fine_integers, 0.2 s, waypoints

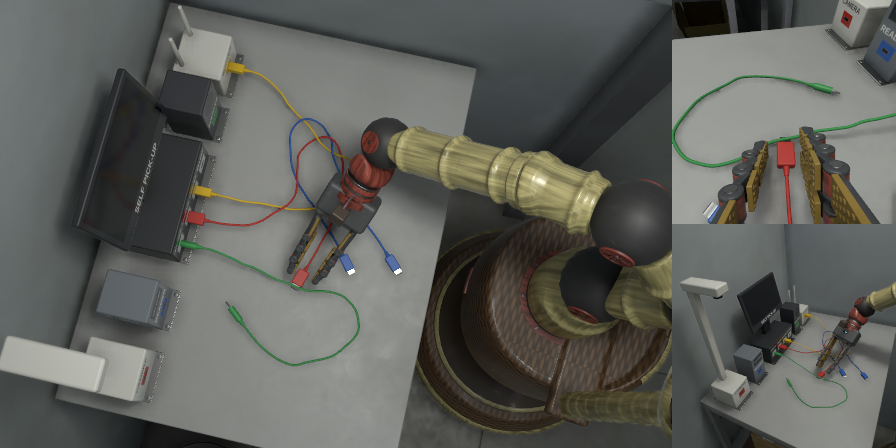R 505 124 45, 23 73 -64, 97 -21 11, 32. Camera 393 317 1491, 6 -19 -98, -94 -33 0
50522,12445,4550,-19039,-16178,-9929,3242

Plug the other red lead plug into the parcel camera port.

50708,12550,4090,-18924,-16271,-9987,3048
